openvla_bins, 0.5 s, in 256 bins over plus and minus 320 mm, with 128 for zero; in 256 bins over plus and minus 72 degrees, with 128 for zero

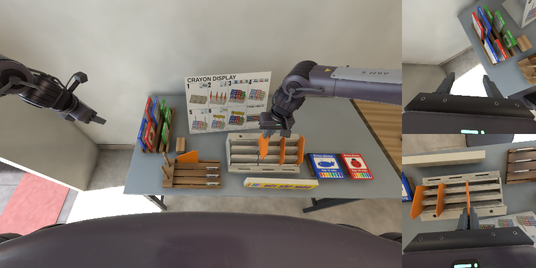R 269 5 672, 0 55 84, -100 -2 1, 3. L -397 -68 611, -1 18 98, 82 56 -10, 66. Base. Head 0 57. Camera 769, 0 -54 -84

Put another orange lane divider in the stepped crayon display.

128 136 141 128 128 128 1 128 128 128 128 128 128 153 128 128 128 128 128
